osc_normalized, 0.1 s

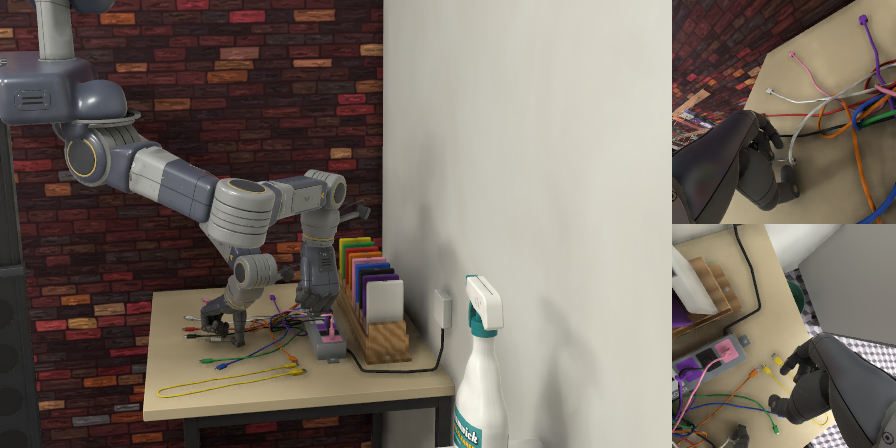R 446 -193 138, -25 59 -76, 14 -76 -64, 18, tips 15 24 124, 15 69 125, 7 44 74, -10 40 66, -21 40 59. L 330 -4 -1, -3 9 -100, 34 -93 -9, 13, tips 17 -27 106, 17 -67 108, 6 -43 74, -10 -40 65, -22 -39 60. Base. Camera -71 -1752 739, 34 91 -26, 94 -35 -1

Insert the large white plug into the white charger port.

[0.000, 0.000, 0.000, 0.000, 0.000, 0.000, 0.62, 0.000, 0.000, 0.000, 0.000, 0.000, 0.000, 0.000, 0.000, 0.000, 0.000, 0.000, 0.000, 0.000, 0.000, 0.000, -0.019, -0.014, 0.030, 0.000, 0.000, 0.000, 0.72, 0.000, 0.000, 0.000, 0.000, 0.000, 0.000, 0.000, 0.000, 0.000, 0.000, 0.000, 0.000, 0.000, 0.000, 0.000, 0.000, 0.000, 0.000]
